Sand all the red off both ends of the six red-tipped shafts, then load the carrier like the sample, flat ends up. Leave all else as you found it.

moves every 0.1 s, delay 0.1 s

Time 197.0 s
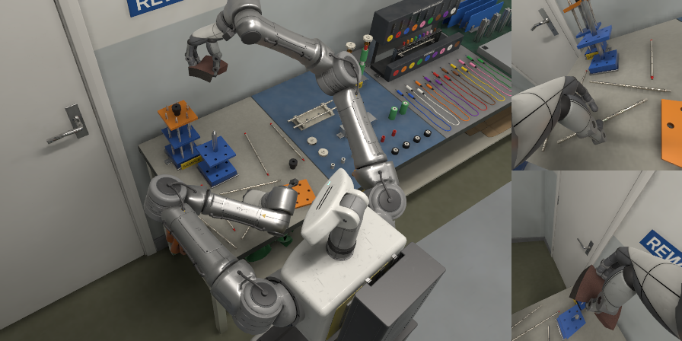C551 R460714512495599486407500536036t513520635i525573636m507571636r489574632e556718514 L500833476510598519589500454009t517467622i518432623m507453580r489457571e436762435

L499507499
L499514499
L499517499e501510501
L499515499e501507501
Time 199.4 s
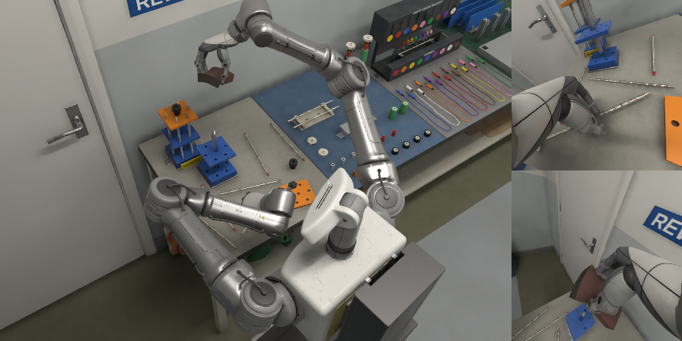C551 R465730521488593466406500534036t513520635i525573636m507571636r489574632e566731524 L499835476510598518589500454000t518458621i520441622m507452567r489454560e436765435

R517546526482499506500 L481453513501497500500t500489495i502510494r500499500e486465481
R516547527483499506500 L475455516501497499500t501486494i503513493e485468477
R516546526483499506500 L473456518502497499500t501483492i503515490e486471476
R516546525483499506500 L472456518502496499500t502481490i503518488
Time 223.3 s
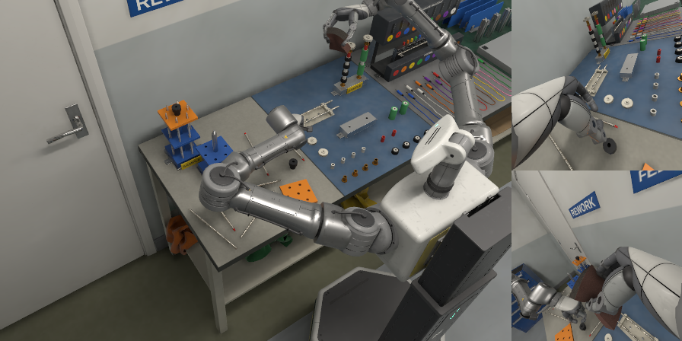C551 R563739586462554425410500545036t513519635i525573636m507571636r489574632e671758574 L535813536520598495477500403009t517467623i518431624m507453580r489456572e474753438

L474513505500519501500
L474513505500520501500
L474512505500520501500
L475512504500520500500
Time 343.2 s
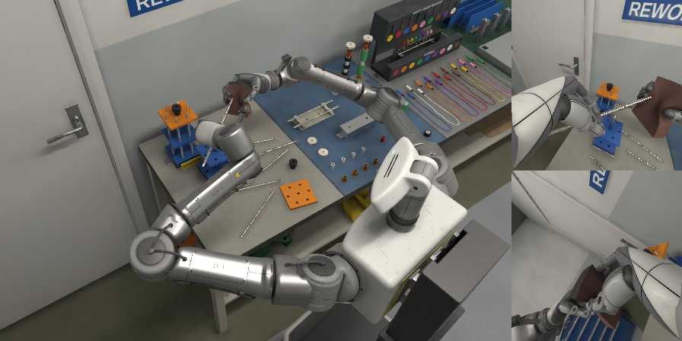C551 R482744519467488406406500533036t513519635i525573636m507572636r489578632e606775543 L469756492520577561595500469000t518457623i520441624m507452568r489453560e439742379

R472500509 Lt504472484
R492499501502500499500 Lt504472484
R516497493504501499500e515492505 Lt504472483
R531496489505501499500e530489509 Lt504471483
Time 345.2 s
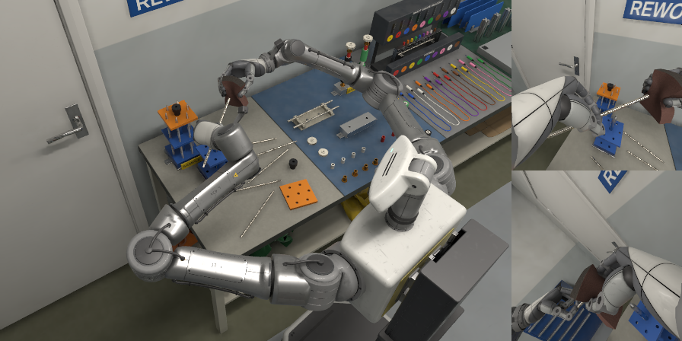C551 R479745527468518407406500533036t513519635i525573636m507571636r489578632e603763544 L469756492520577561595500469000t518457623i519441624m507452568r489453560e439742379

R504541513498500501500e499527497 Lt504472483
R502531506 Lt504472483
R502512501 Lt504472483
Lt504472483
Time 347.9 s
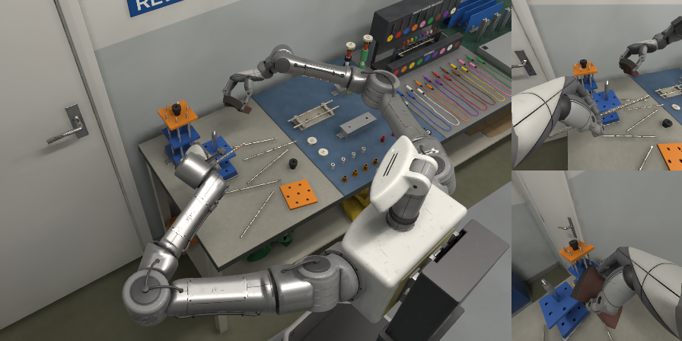C551 R477788556469575441411500547036t513519635i525573636m507571636r489578632e599758543 L466781481545585528554500416000t518457623i519441624m507452568r489453560e439749357

R497525519517504490500 L498522490499519503500t503472483
R497525519517504490500 L498522490499519504500t503472483
R496526519517504490500 L499522491499519504500t503472483
R496526519517505490500 L499522491499519504500t503472483
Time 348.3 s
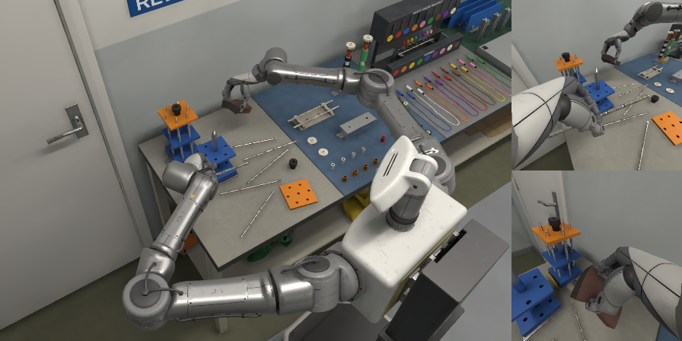C551 R476801566479591465415500552036t513519635i525573636m507571636r489578632e592756541 L465793476546588513526500404000t518457623i519441624m507452568r489453560e439752356

R496527519517505489500 L499522491499519504500t503472483
R496527519516504489500 L499522490500519504500t503472483
R496525518515504490500e472504489 L499522490500519504500t503472483
R497522515514504491500 L499523490500519505500t503472483e499511512
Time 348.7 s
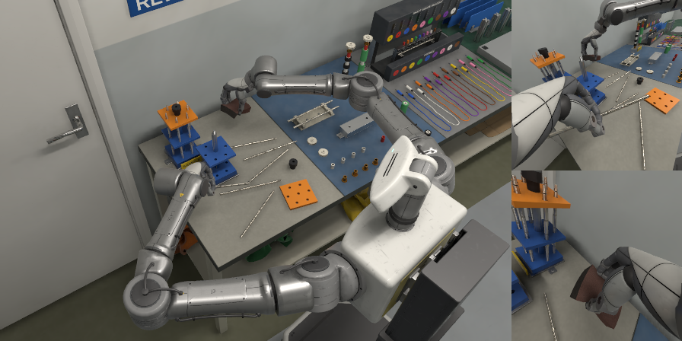C551 R474811574491598485418501557036t513519635i525573636m507571636r489578632e585757539 L464801473544590502503500400000t518457623i519441624m507452568r489453560e439755358

R499516511511503493500 L500522491500519505500t503472483
R500508505 L500521491501518504500t503472483
R501502501 L500522490501519504500t503472483
L500523490501519504500t503472483
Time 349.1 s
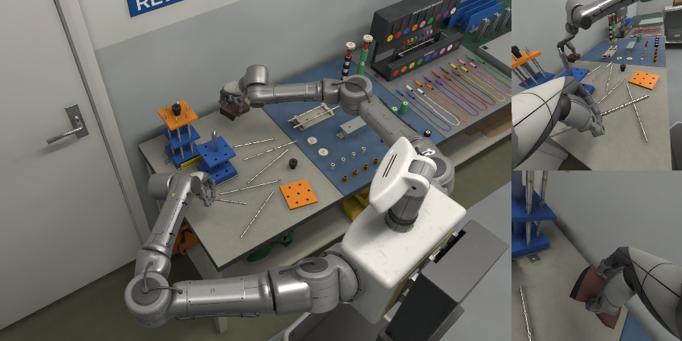C551 R473818580500600500420500560036t513519635i525573636m507571636r489578632e579758536 L463812468537592490474500404000t518457623i519441624m507452568r489453560e439761362

L500523490501519504500t503472483
L500522490502519504500t503472483
L499523490502519504500t503472483
L500525490502519503500t503472483
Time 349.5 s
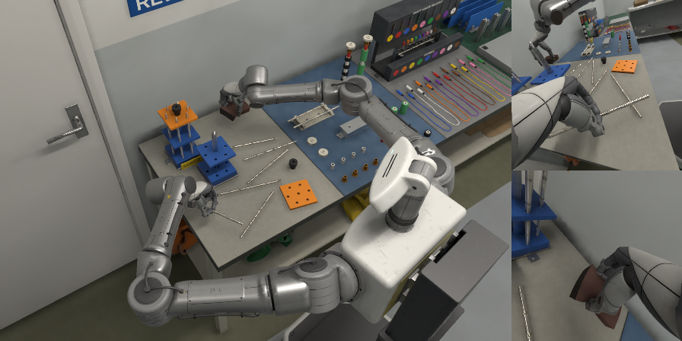C551 R473818580500600500420500560036t513519635i525573636m507571636r489578632e579758536 L462821464530594484452500412000t518457623i519441624m507452568r489453560e439766364

L500528491501516503500t503472483
L501531494501510502500t503472483
L501530497t503472483e502514508
L501524499500501500500t503472483
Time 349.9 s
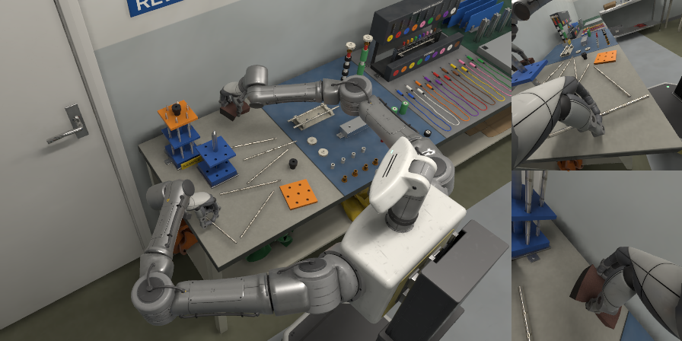C551 R473818580500600500420500560036t513519635i525573636m507571636r489578632e579758536 L461833461522596481434500425000t518457623i519441624m507452568r489453560e440773367

L500515500t503472483
L501506500t503472483
L501501500500500501500t503472483
Lt503472484
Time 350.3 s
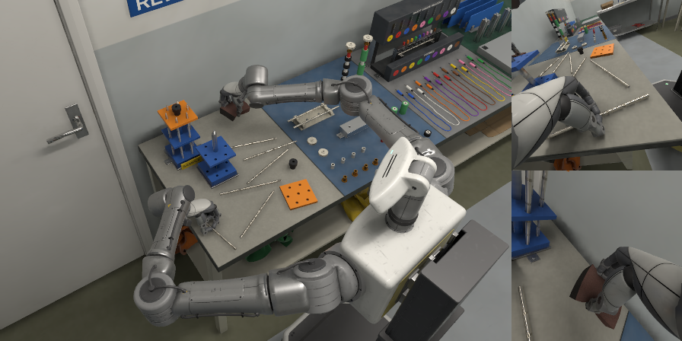C551 R473818580500600500420500560036t513519635i525573636m507571636r489578632e579758536 L461840460522595480433501426000t518457623i519441624m507452568r489453560e440776368

Lt503472484
Lt501483492i503516491
Lt500498499i500502499
Lt500501500i500499500
hold
Lt500501500i500499500
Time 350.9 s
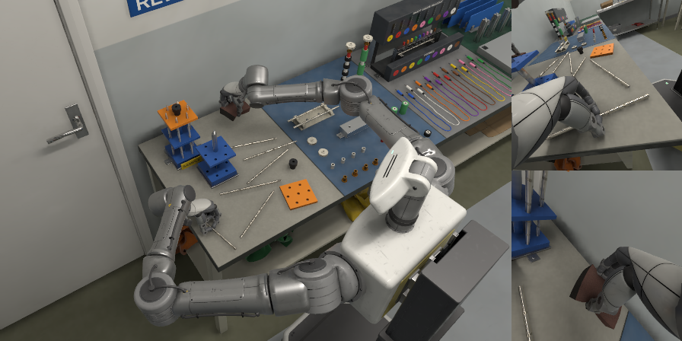C551 R473818580500600500420500560036t513519635i525573636m507571636r489578632e579759536 L461840461522596480433500426000t518458623i519441623m507452568r489453560e440776369

Lt500501500i500498500
Lt499505500i499495500
Lt499509500i499491500m500501506r500502505
Lt498511500i498490500m500502508r500503507
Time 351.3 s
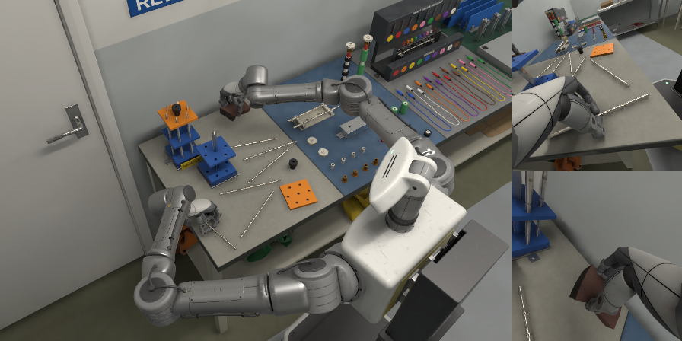C551 R473818580500600500420500560036t513519635i525573636m507571636r489578632e579759536 L461841461522596480433500426000t518460622i519437623m507452568r489453560e440776369

Lt498510500i498491500m500501509r500502508
Lt499507500m500500507r500501506
Lt500503500m500499505r500501505
Lt500497500i500502500
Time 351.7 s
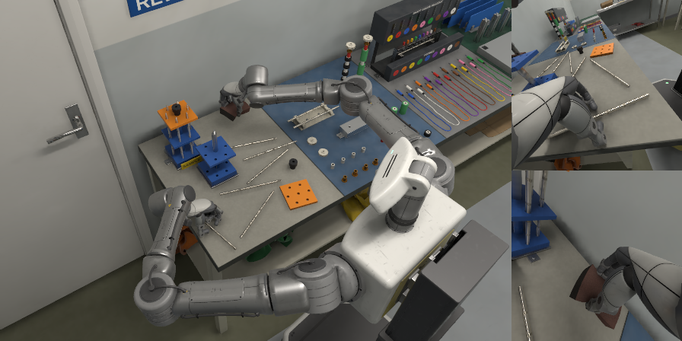C551 R473818580500600500420500560036t513519635i525573636m507571636r489578632e579758536 L461840460522596480433500426014t516471622i518428623m507453578r489456569e440776369

Lt501490498i502509497m500500499r500500499
Lt501486496i502514495m500500496r500500497
Lt501487496i502512495
Lt499504502i499496503m500500502r500500502
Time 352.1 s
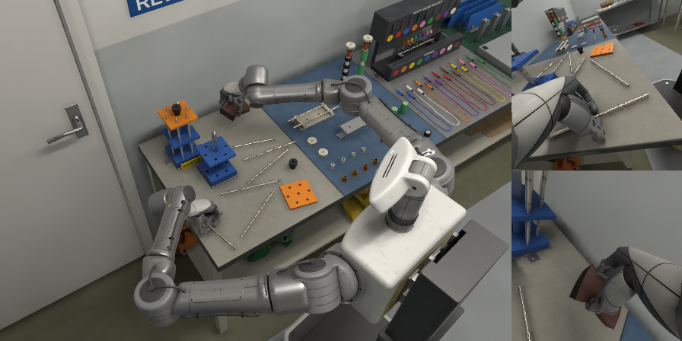C551 R473818580500600500420500560036t513519635i525573636m507571636r489578632e579758536 L461841460522596480433500426000t518459619i520439619m507453576r489457568e440776369

Lt498508503m500500502
Lt498509503i498492504m500500502
Lt499504501i499497501m500500502
hold
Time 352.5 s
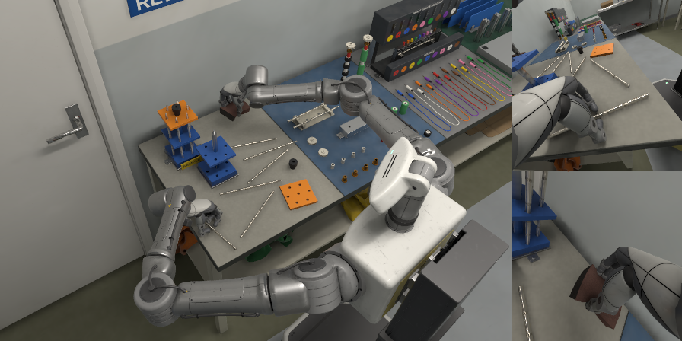C551 R473818580500600500420500560036t513519635i525573636m507571636r489578632e579758536 L461840460522596480433500426008t517467622i518432623m507453578r489456571e440776369

R502505499 L500494501
R502516499 L497483503
R502527499 L490477511501499501500
R501534499 L479481522501497503500i500501500
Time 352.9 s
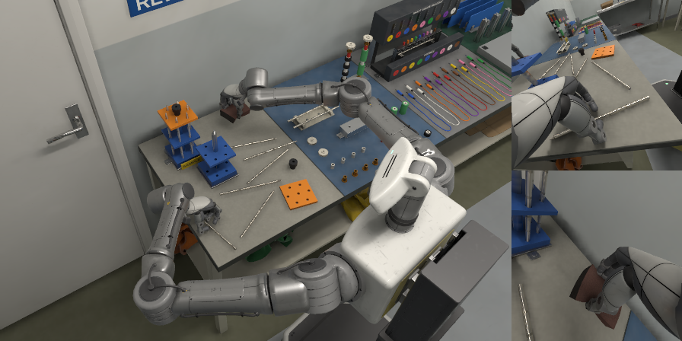C551 R473822580500600500420500560036t513519635i525573636m507571636r489578632e579760536 L460836461522596481433500426009t517467622i518431624m507453580r489456571e440775369

R501534499 L470489530501496503500
R501527500 L466493534502496503500
R502516500 L466494534502496504500e504498538
R502506499 L466494534502496505500e505496543
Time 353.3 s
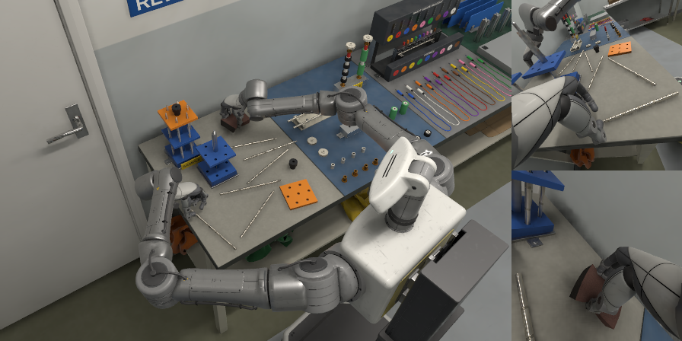C551 R473835580500600500420500560036t513519635i525573636m507571636r489578632e577768534 L447832474519597484437499422009t517468622i518431624m507453580r489456571e440774378

L466493534502496505500
L465495534502496504500
R502499499 L467495532501496504500
L472496527501497504500
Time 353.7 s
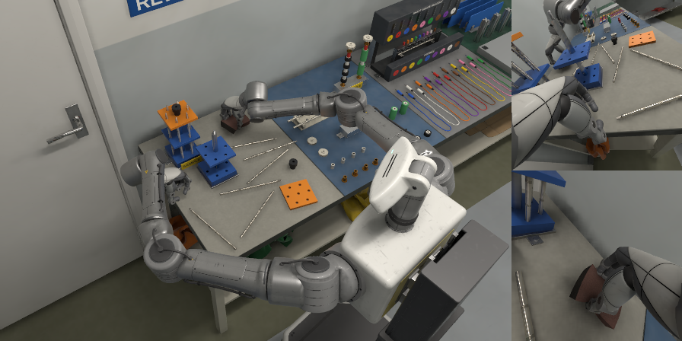C551 R473836580500600500420500560036t513519635i525573636m507571636r489578632e577769534 L432830488516598486442498419009t517468622i518431624m507453580r489456571e443772395

L481496520501498504500
L491498509
hold
hold
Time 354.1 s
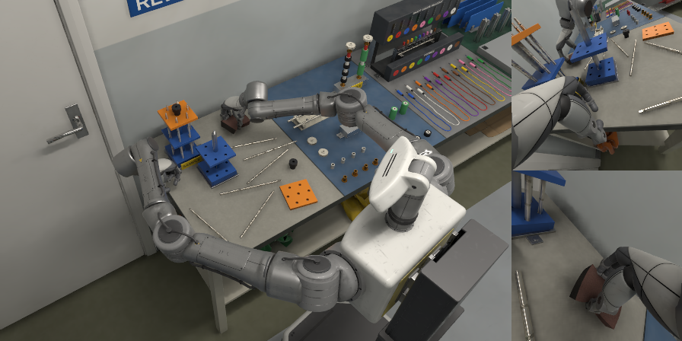C551 R473836580500600500420500560036t513519635i525573636m507571636r489578632e577769534 L425829495513598487444497417009t517468622i518431624m507453580r489456571e447770408

hold
R501499499
hold
L503498499
hold
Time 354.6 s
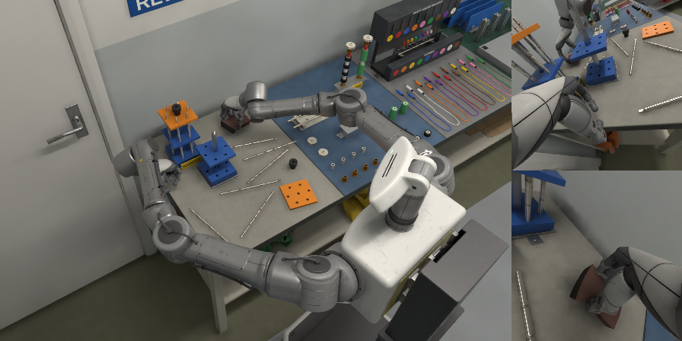C551 R473836580500600500420500560036t513519635i525573636m507571636r489578632e577769534 L425830495512598487444496417009t517468622i518431624m507453580r489456571e447771408

hold
hold
Rt501507499i500499499m500499500r500501500 L512501489500502499500
Rt500498500i500509501m500510501r500508500 L524502477500505498500e491505470
Rt498488499i500521500m500522500r500516500 L534504466501507498500e487506458
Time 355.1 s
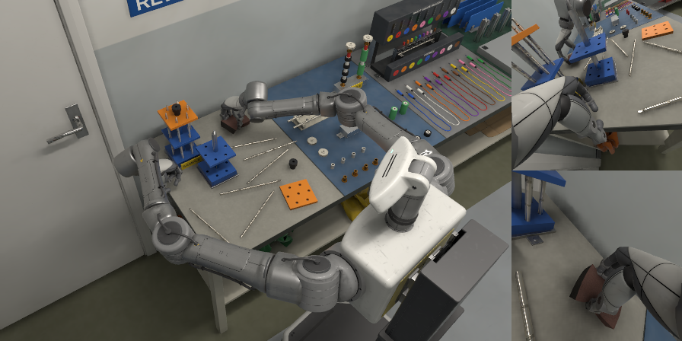C551 R473836580500600500420500560036t513519635i525573636m507572636r489578632e577769534 L426830494512598487443497418009t517468622i518431624m507453580r489456571e446771405

Rt498485499i500524499r500516500 L538504462501509497500e489506461
Rt498487499i500519498m500520498r500516499 L537505465500509497500e493506467
Rt499492499i500510498m500511498r500509499 L530504471500507497500
Rt500497500i500502500m500505500r500504499 L518502483
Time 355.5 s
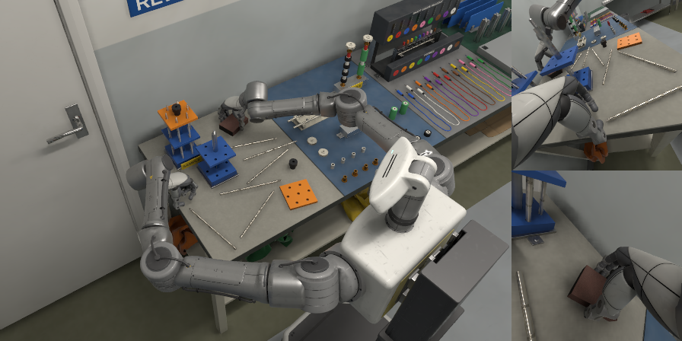C551 R473836580500600500420500560079t511503634i525599635m507597636r489598632e577769534 L442832479514598487433499426009t517468622i518431624m507453580r489456571e441773384

R502498499 L508500493
R502492499t500501500
R502484500i500499500m500499500e497490500
R501477499
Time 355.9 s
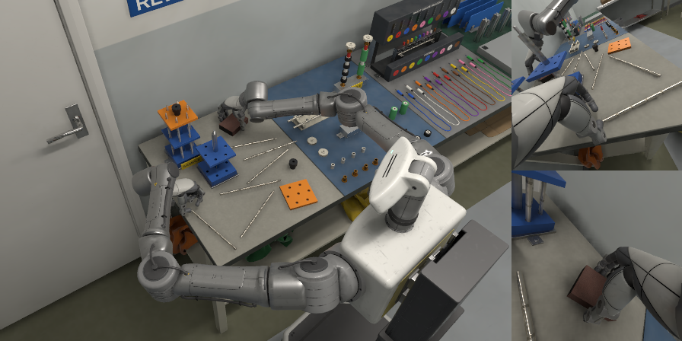C551 R473835580500600500420500560081t511502634i525600636m507600636r489600631e577769534 L445833476515598486432500427009t517468622i518431624m507453580r489456571e440773383

R501476499
R501484498
R502494499
hold
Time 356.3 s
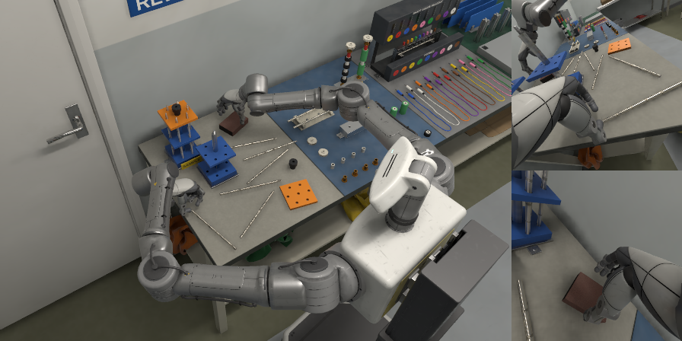C551 R473827580500600500420500560080t511503634i525599635m507599636r489600631e578764535 L445833476515598486432500427009t517468622i518431624m507453580r489456571e440773383

R502499500
hold
hold
L501509499
L501518499
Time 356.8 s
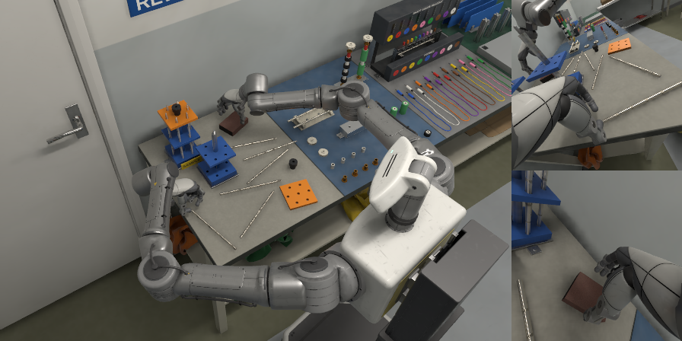C551 R473827580500600500420500560080t511503634i525599635m507599636r489600631e578763535 L445833476515598486432500427009t517468622i518431624m507453580r489456571e440773383

L501521499
R501499499 L502516500
L502509499
hold
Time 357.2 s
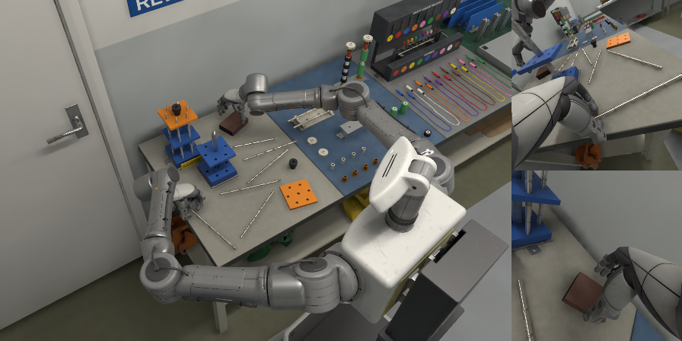C551 R473827580500600500420500560080t511503634i525599635m507599636r489600631e578763535 L445840476515598486432500427009t517468622i518431624m507453580r489456571e441777383

hold
hold
Lt500498500i500502500
Lt501496500i501504500
hold
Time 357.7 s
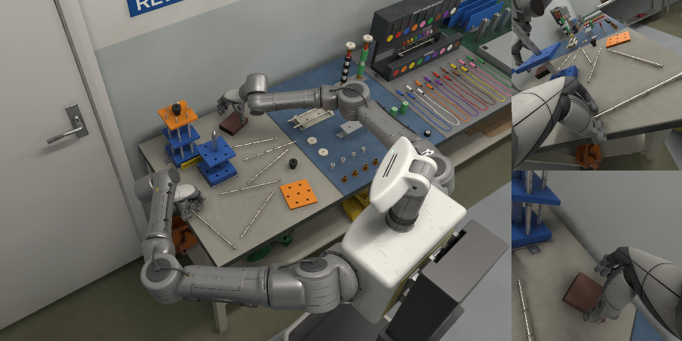C551 R473827580500600500420500560080t511503634i525599635m507599636r489600631e578763535 L445841476515598487432500427008t517467622i518432623m507453580r489456571e441778383

Lt501496500i501504500
Lt501496501i500504501
hold
Lt501496501i500504501
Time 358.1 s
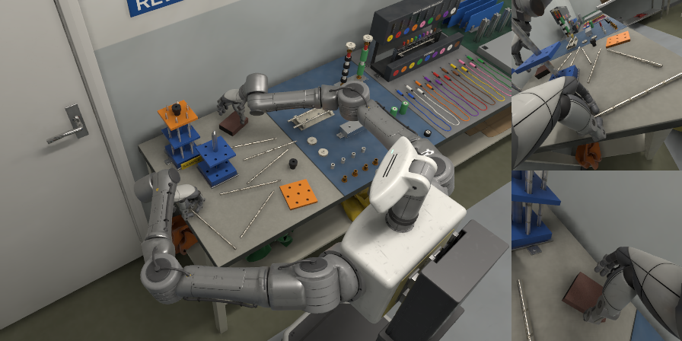C551 R473827580500600500420500560080t511503634i525599635m507599636r489600631e578763535 L445841476515598486432500427000t518462622i519437623m507453580r489456571e442778383

Lt501495500i500505500
Lt501495500
L500501499t500498499i500501499
Lt500495498i501504498m500500498r500500498
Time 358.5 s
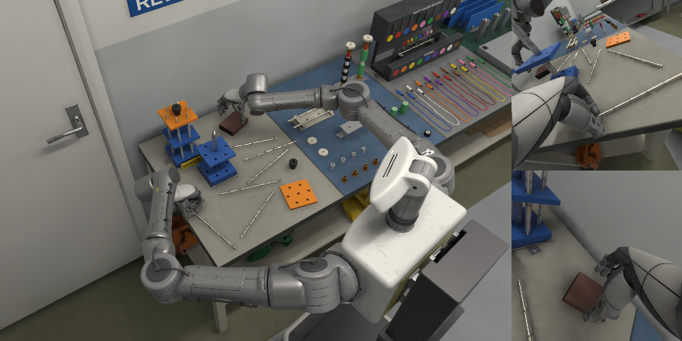C551 R473827580500600500420500560080t511503634i525599635m507599636r489600631e578763535 L445840476515598487432500427000t518459623i519440624m507453580r489456571e441778383

Lt500495498m500500497r500500497
Li501506498m500500497r500500497
Lm500500497r500500497
hold
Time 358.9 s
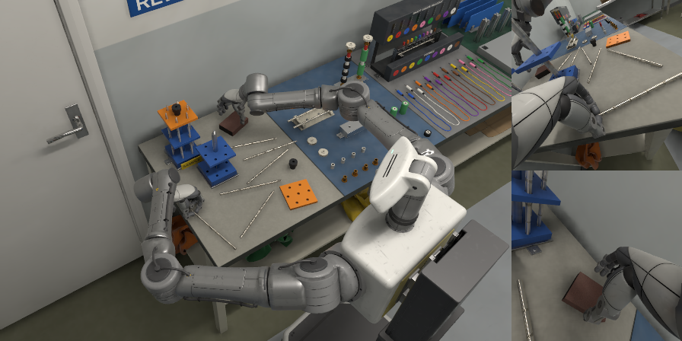C551 R473827580500600500420500560080t511503634i525599635m507599636r489600631e578763535 L445841476515598486432500427000t518458622i519441623m507453576r489456567e442778384

hold
L501494499501500502500
L502487498503500504500t500495498m500500499r500499499
L503476497507500507500
L505468496510500510500t501493498m500500498e494482478
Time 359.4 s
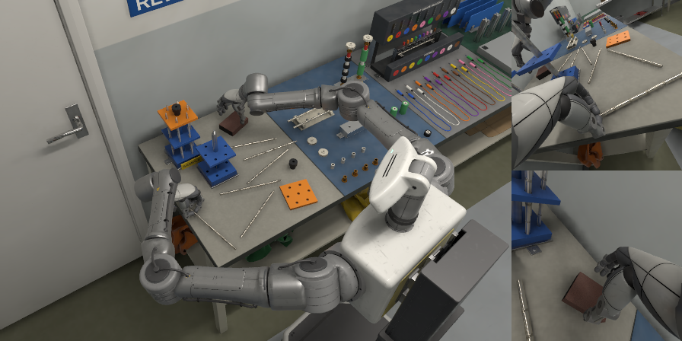C551 R473827580500600500420500560080t511503634i525599635m507599636r489600631e578763535 L445838476511599489432500427000t518459623i519441623m507453575r489456566e440775379

L507463497512501512500t501492497i501506497m500500497r500499498
L510463498513503513500t501492497i501507497r500499497
L515467501513507512500t501491496i502508496m500499497
L518470503512510511500t501490496i502509496
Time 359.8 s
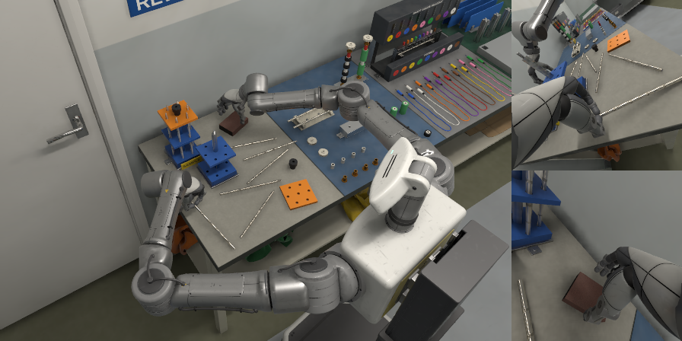C551 R473827580500600500420500560080t511503634i525599635m507599636r489600631e578764535 L446825475496600504430500428000t518458623i519441624m507453573r489455564e439769371

L520472504512511510500t501489495i502510495m500499498r500500499
L520473502512511509500t501488495r500500499
L521474500513512508500t501488495i501511494m500500498r500499498
L520476498513512508500t501489495
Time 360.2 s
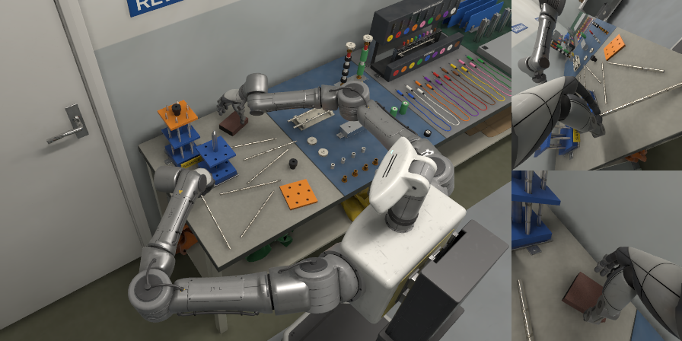C551 R473827580500600500420500560080t511503634i525599635m507599636r489600631e578764535 L453814477483596522421500439000t518458623i520441624m507452570r489454563e439765366

L520477496513512508500t501490496i501509495m500500498
L518478494513512508500t501488495i502510495r500500499e501495486
L517480491514512507500t501487495i502511494e502496483
L515481489514512506500t502487495e502496479
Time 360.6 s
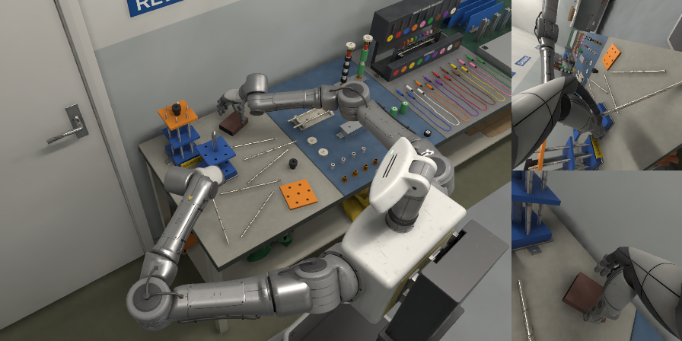C551 R473827580500600500420500560080t511503634i525599635m507599636r489600631e578763535 L461803477477586545411499455000t518458623i520441624m507452568r489453561e439762357

L513484487514512505500t501488495
L511484487514512504500t501488495m500499500
L509485485515512504500t501488494
L508488483515512504500t501488494
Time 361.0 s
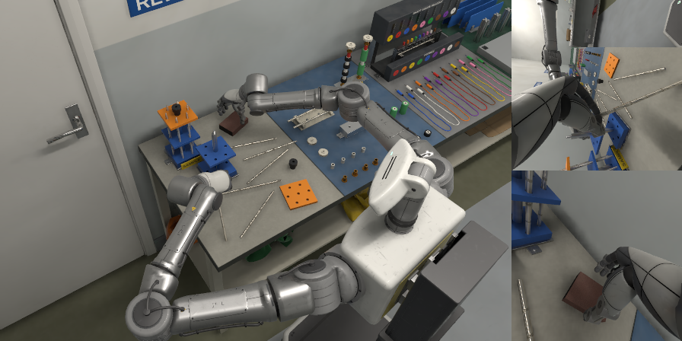C551 R473827580500600500420500560080t511503634i525599635m507599636r489600631e578764535 L466795472480573565404500471000t518458623i519441624m507451568r489454560e441761346

L505491481515512503500t501487494
L503492480515512502500t501487494
L499494480515512501500t501487494
L497494480515512501500t501488494
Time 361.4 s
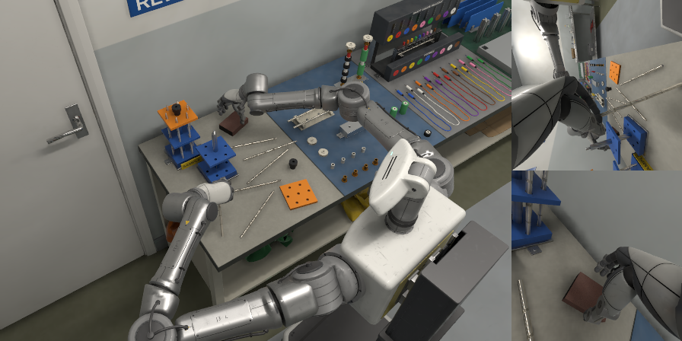C551 R473827580500600500420500560080t511503634i525599635m507599636r489600631e578764535 L468791465489556582401500487000t518458623i519441624m507451568r489454560e445764334

L496491481514511501500t501488494
L495484483512510500500t501487494e507515489
L497474490507506500500t501487495
L499468496503503500500t501487495
